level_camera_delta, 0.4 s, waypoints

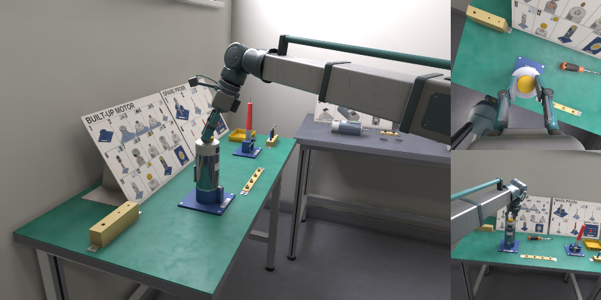R -47 279 878, -40 92 -1, -3 0 100, 35. Base. Camera 500, 1 35 94, 100 -2 0

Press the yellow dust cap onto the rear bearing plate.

R500513500500500500491 B500500500
